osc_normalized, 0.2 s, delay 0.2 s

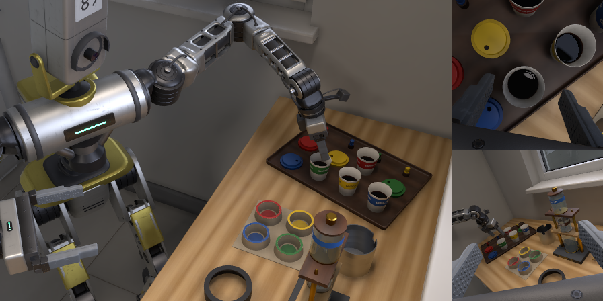R 433 -141 389, 23 97 -7, 96 -24 -14, 110. L 295 553 116, 19 26 -95, 80 -60 -1, 74. Base. Camera 1036 -279 1025, -62 43 -65, 57 82 0

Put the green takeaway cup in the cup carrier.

[0.000, 0.000, 0.000, 0.000, 0.000, 0.000, -1.00, 0.000, 0.001, -0.104, 0.000, 0.000, 0.000, -0.35, 0.000, 0.000, 0.000]
